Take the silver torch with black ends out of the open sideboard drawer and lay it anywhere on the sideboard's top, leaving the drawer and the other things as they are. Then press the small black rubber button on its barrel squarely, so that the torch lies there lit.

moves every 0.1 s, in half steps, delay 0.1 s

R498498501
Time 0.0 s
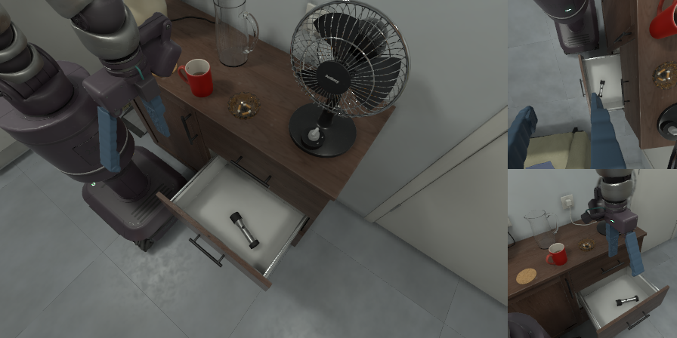C561 R448620339500600500561499579116e400515361

R507508500495500496500
R523524498489502488493
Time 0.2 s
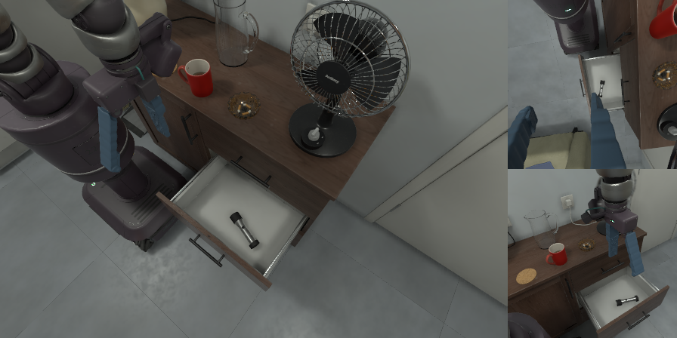C561 R449621339502600499561500579116e401516362

R540544497480504480500
R561560494473506471490
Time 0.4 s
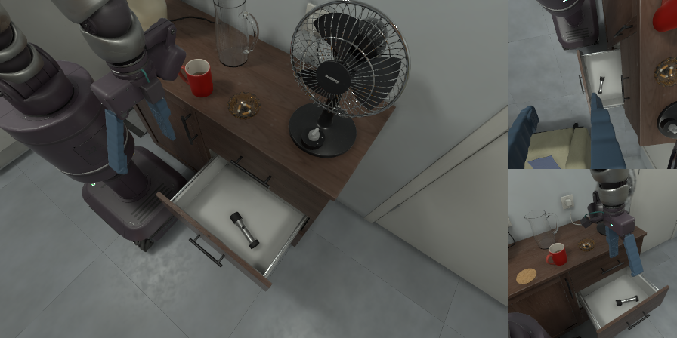C561 R454626338508599492562501578109e402517366

R565576493472506466500
R568584491472504463495
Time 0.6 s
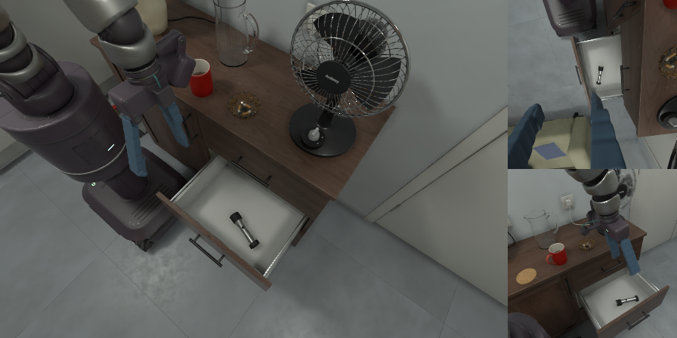C561 R461635338518597482564503577104e405522372

R564590492475504461500
R556592495480502460495
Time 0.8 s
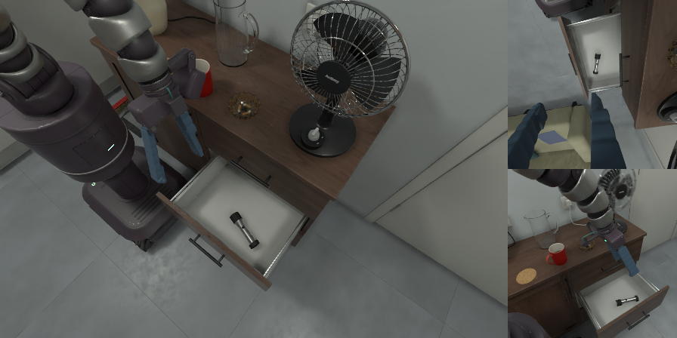C561 R469646337530592473565501576099e410530378

R546592495485500461500
R539598495492498463496
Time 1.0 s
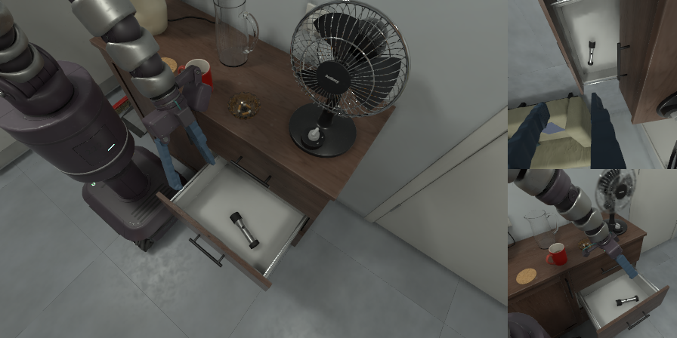C561 R474656336541585468565497576094e416539380

R533604497498496464500
R523604500505494466497e546614428
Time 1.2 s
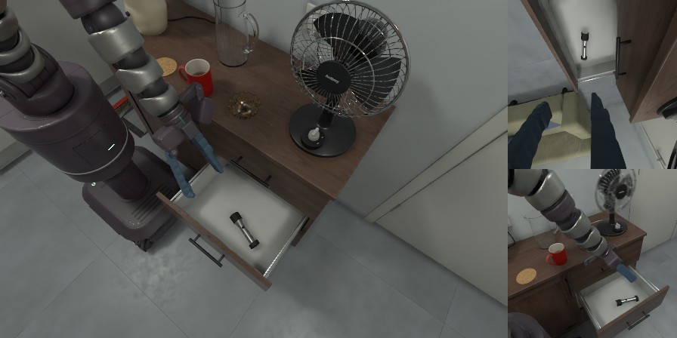C561 R478668336552579468564490576090e422551378

R513606500510492470500e537620397
R507606500514492472495e528630384
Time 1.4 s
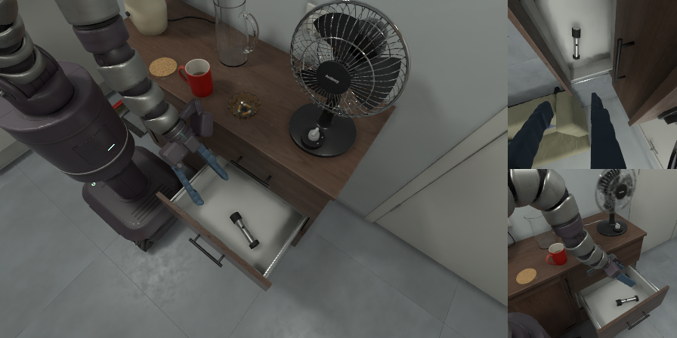C561 R480679335560575471560481578087e426563368

R506608501516494475500
R504604499514498479500
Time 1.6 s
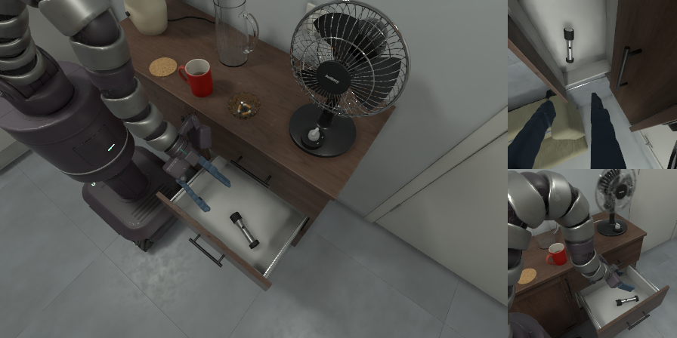C561 R481692335567571477557472578082e429577357

R506606498511502482495
R510606497510506483500
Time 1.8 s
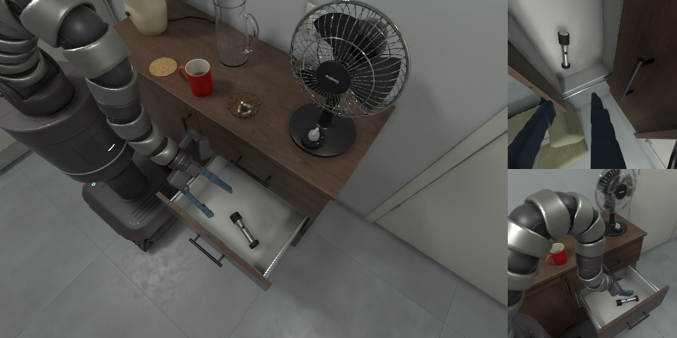C561 R482704335571567479555465576078e432592350

R516608495506512485494
R518608494504516489500
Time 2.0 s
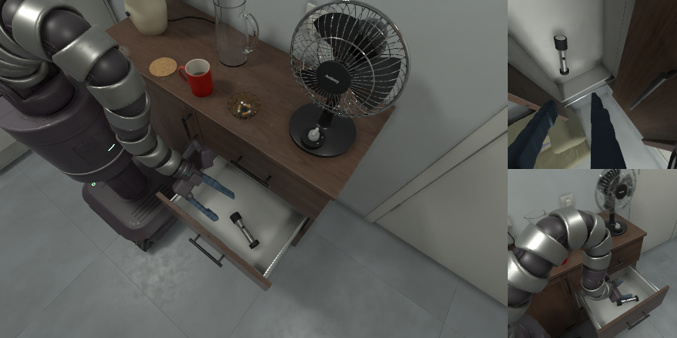C561 R484716334574564478556460573072e434607348

R520606493504520492495
R520598490501524494500
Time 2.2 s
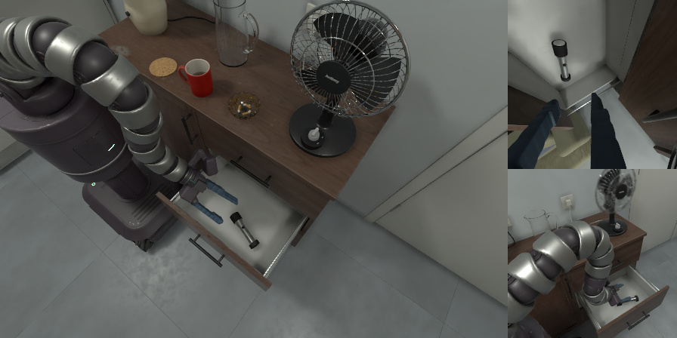C561 R486728333574562474560457568067e437621349

R518582491499524496497
R512562493499522498500
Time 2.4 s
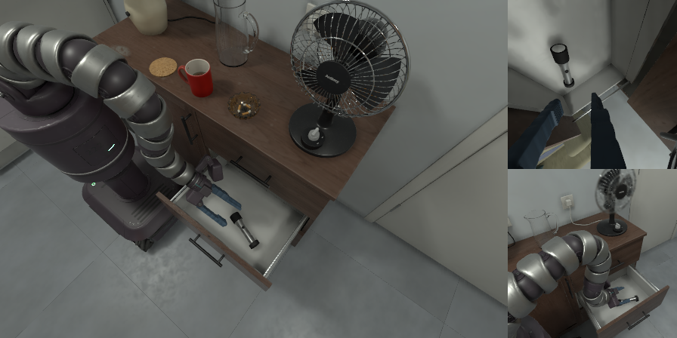C561 R489738332573560468564456563064e440632354

R505536494497514500500
R500514497
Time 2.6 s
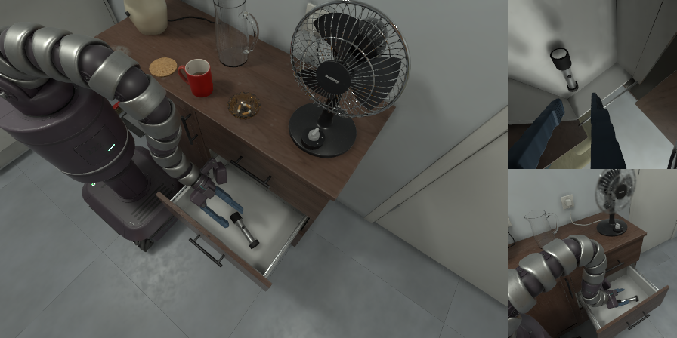C561 R490742332571560463568456559064e442637358

R499500498500504500500
hold
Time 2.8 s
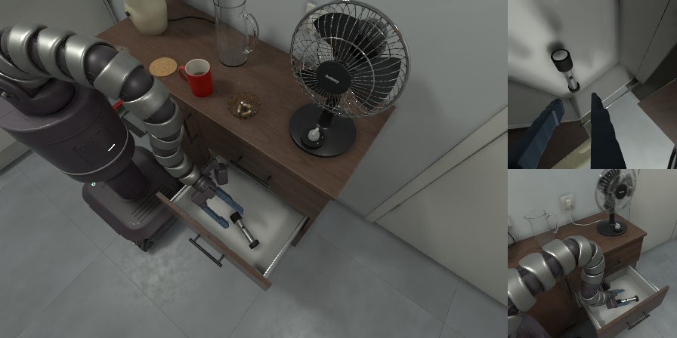C561 R490743332571560462568456558064e442637359

R500496500
R504506492500500503497
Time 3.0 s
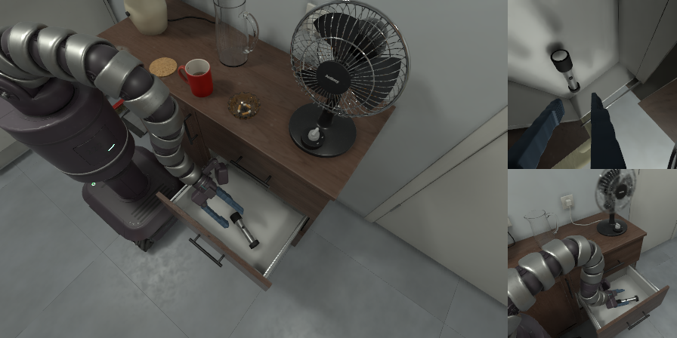C561 R490743332570560462569456558064e442637360

R516520481500500507500
R527536469501502512497
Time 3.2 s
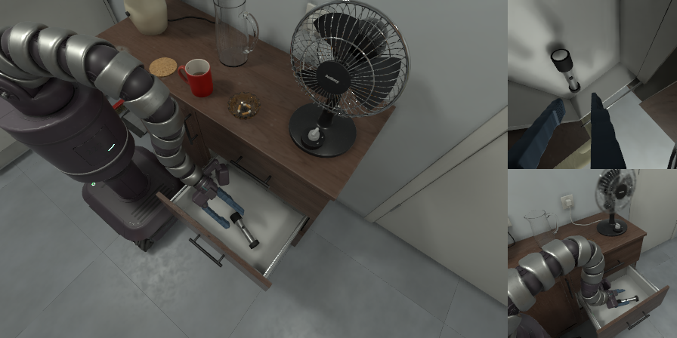C561 R492745330569561462569458558061e443638359

R533550460500502517500
R539554458502502519496
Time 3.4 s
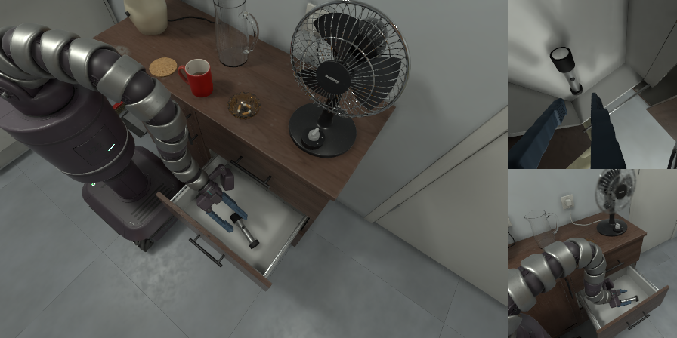C561 R496751325565565461572462557059e445641357

R535556461503504520500
R523558468502504519497
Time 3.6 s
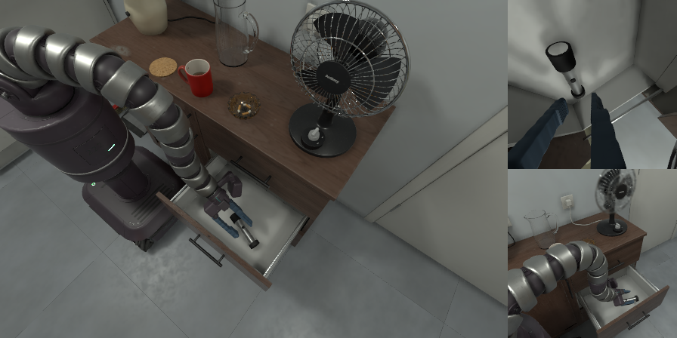C561 R500758321560570461576467556055e447644357

R512548479501502514500
R502542486501502512495
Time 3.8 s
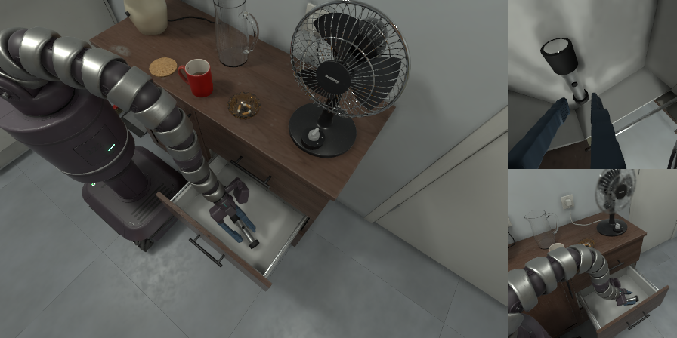C561 R502764318556573461578470556052e448648357

R497540492502502509500
R494532495500502507495
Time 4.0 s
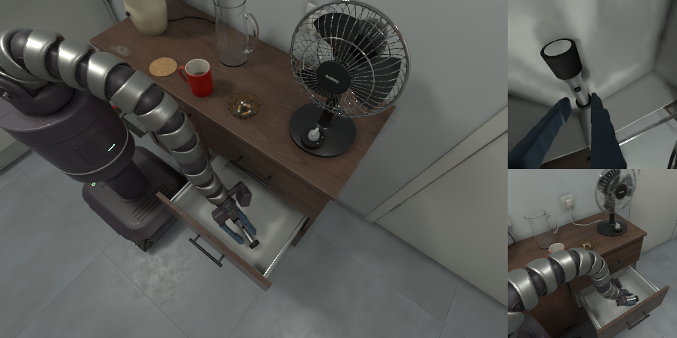C561 R502769317553575461579473555047e449652358

R493522498
R492514499
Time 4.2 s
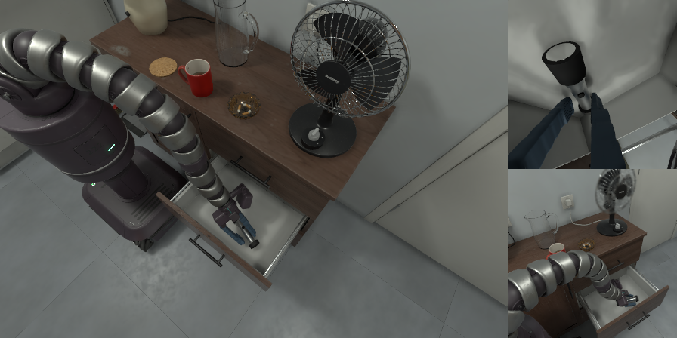C561 R501771317551576460580474554042e449654358

R493504498
hold
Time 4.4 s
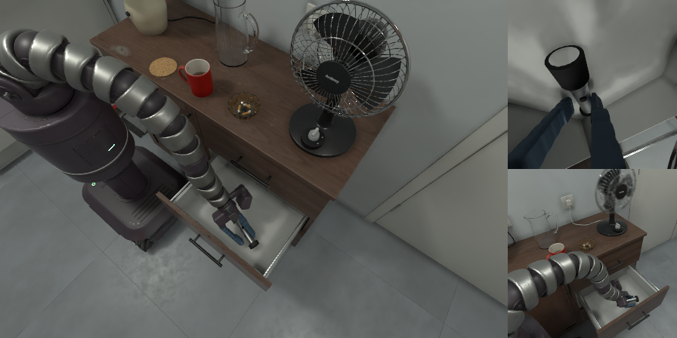C561 R501772317551576460580474554042e448655358

hold
R500496500500500500476
hold
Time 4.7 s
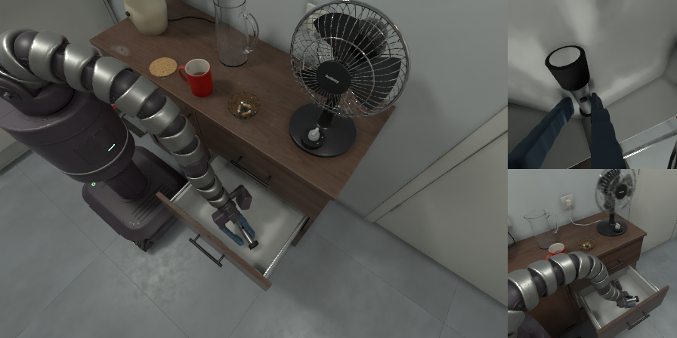C561 R501772317551576460580474554042e448655358

hold
hold
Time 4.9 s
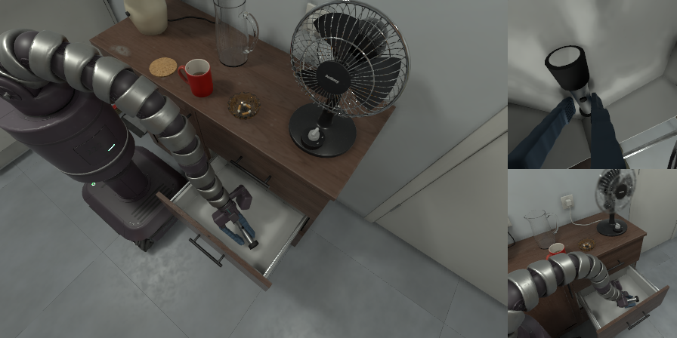C561 R501772317551576460580475554029e448655358

hold
hold
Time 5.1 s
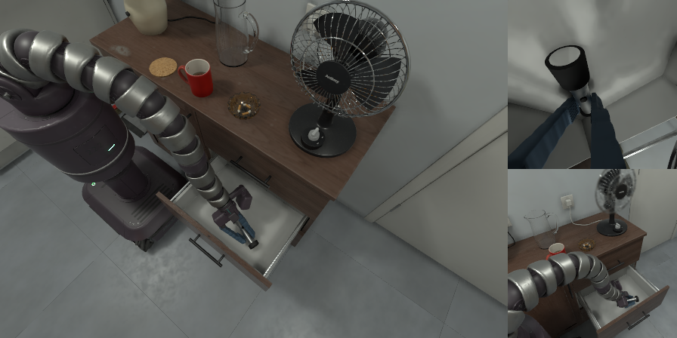C561 R501772317551576460580475554029e448655358

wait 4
R499492498
hold
hold
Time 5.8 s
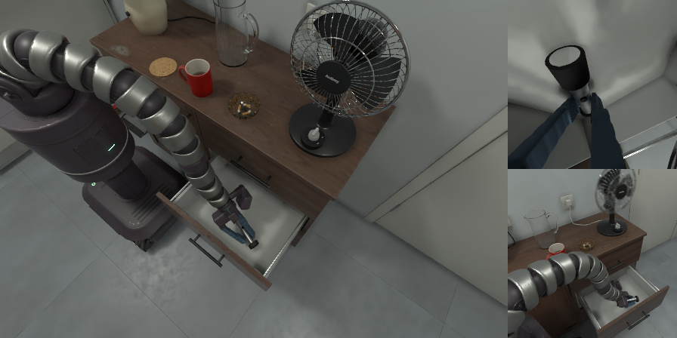C561 R501772316551576460580474554029e448655358

R498496501
hold
R498494501
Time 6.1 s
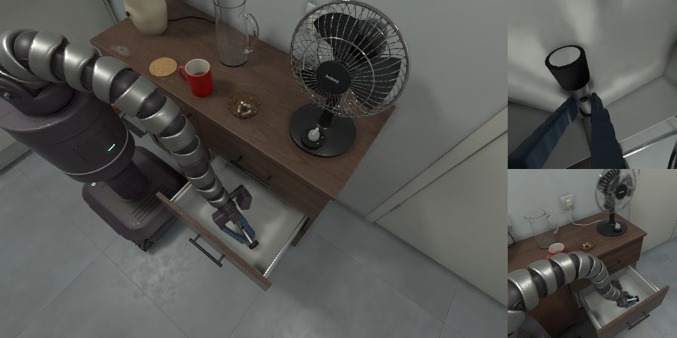C561 R501772317551576460580474554029e448655358

R497486500e499492506
R499472498e498476504
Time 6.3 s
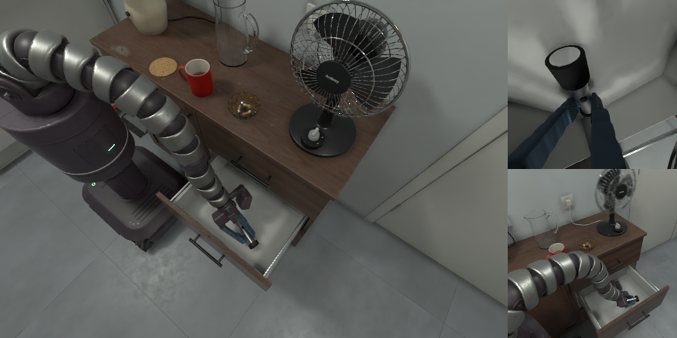C561 R501771317551576461580474555029e448654359

R499456498e500462503
R498446501e502450499
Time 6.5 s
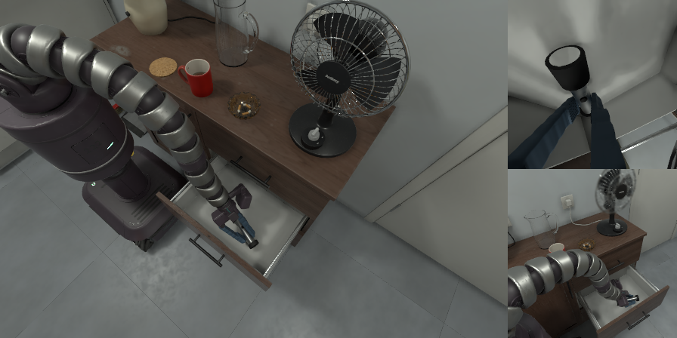C561 R501767316551576460580474554029e448650359

R498446501e502450499
R500456500e500460500
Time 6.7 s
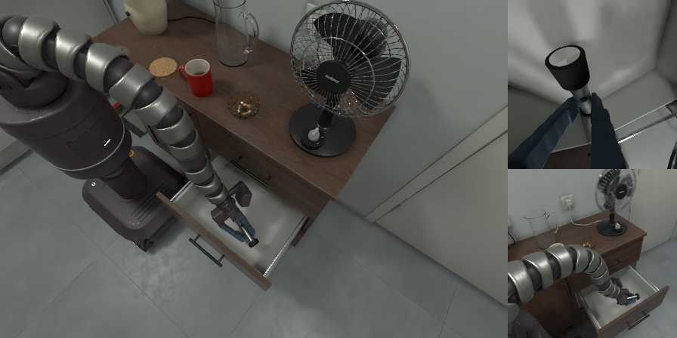C561 R501761317551576460580474554029e448644359

R499472498e500480503
hold
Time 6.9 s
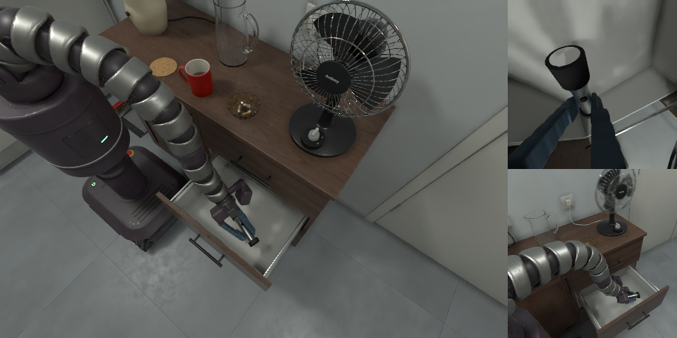C561 R501758317551576461580475554029e448641359

hold
R500494503
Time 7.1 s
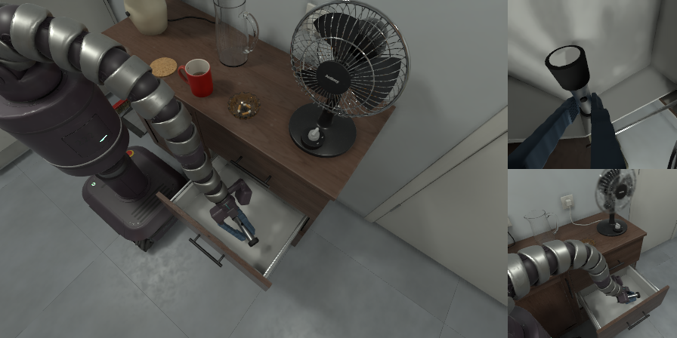C561 R500758316551576460580475554029e448641359

hold
hold
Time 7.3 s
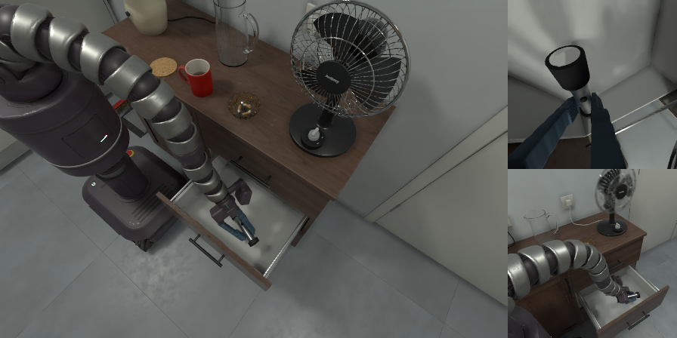C561 R500758317551576460580475554029e448641359

R498474497503496498500
R494452495506492495500
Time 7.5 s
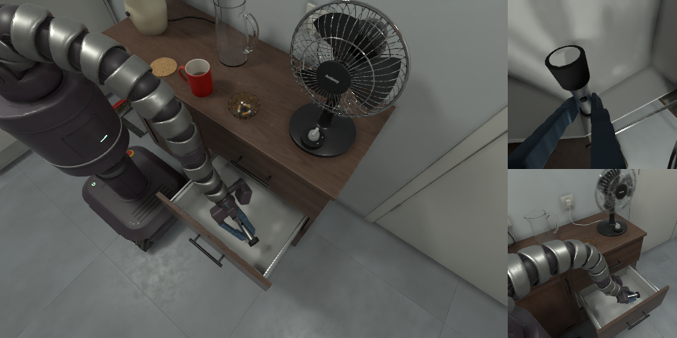C561 R501756316552576461579474555029e448639358

R486432498508488494500
R483414500507484492500
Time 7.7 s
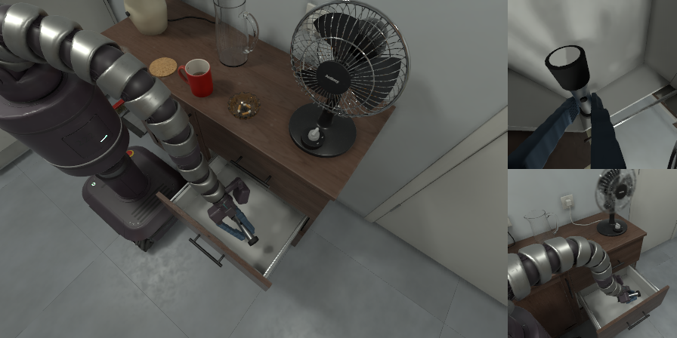C561 R499750316555575465576471557029e447632351

R478398501504482492500
R476388501503480490500
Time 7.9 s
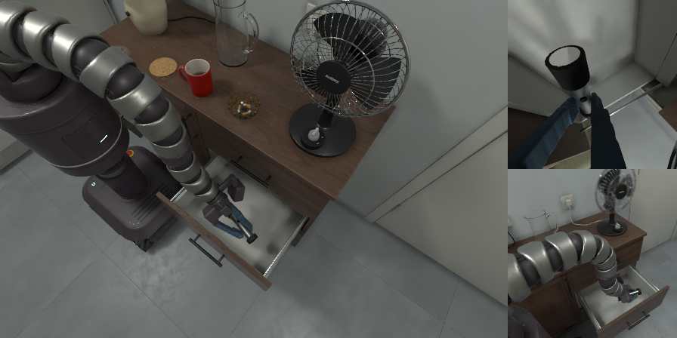C561 R497740316560574469572468562029e444622344

R472380503502478486500
R469378509501478484500
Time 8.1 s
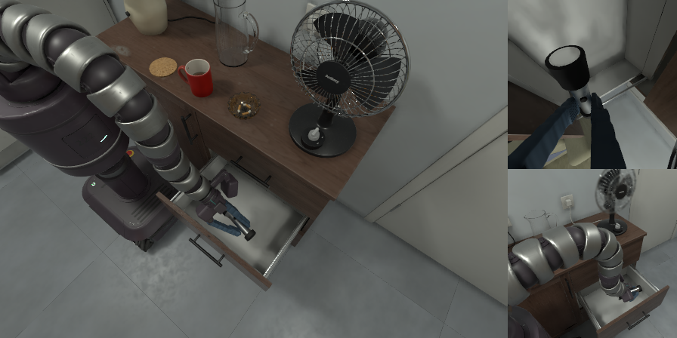C561 R494727317565571474566465567029e438612337

R474376519497480490500
R483378530494482492500
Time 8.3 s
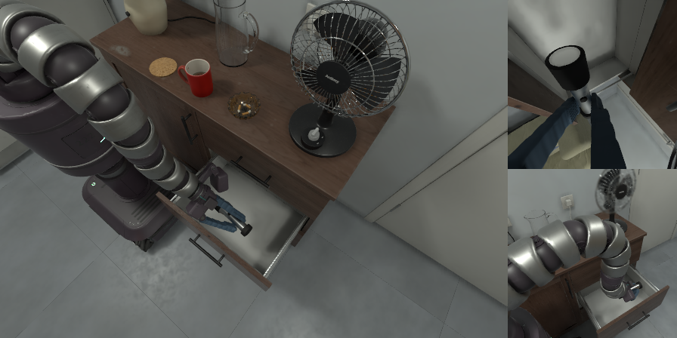C561 R491714319569568478559463572029e433601333

R487380540490482497500
R488386544488484501500
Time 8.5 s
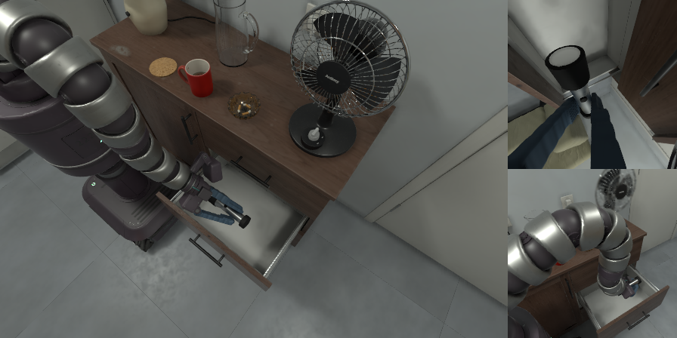C561 R489701323572567480554465577029e431590335

R490388550488488504500
R495384554486488505500
